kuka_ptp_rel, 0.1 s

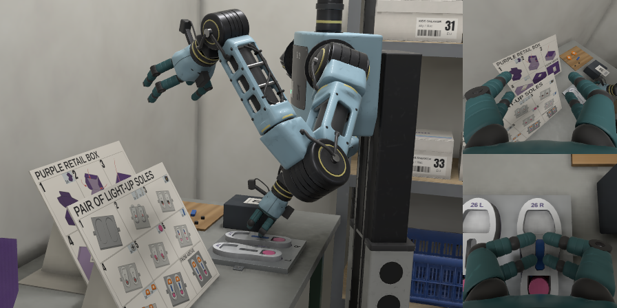R joints -55 10 -34 126 -52 -60 157, 196 -134 35, 48 -18 -86, -35 -94 0, 8, tips 19 -13 109, 19 12 109, -19 12 109, -19 -12 109. L joints 18 47 17 134 94 -90 78, 411 199 454, 44 -69 -57, -85 -53 0, 85, tips 19 51 131, 19 -51 131, -19 -51 131, -19 51 131. Torso joints 836. Base. Camera 383 1582 592, -7 -98 -19, -100 6 3

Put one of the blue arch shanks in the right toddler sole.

R: GRIP(13.3)
L: GRIP(85.7)
